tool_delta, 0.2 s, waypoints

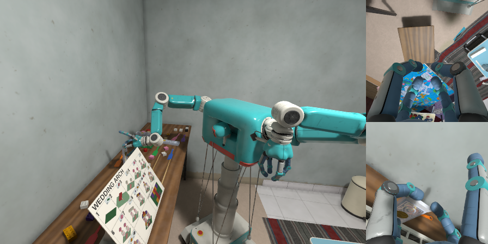R -351 490 948, -96 23 14, 14 0 99, 19, tips 0 -16 110, 80 0 120, 0 17 112, -81 0 120. L 315 350 485, 0 100 0, 13 0 99, 23, tips 0 18 123, 18 0 123, 0 -18 123, -18 0 123. Base. Camera 710, 1 33 94, 100 -3 0

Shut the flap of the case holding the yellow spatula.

R500500498500495500501t500499501i509500494m500500499r488500491 L500500500500500500499t500500500i500500500m500500500r500500500 B500500500
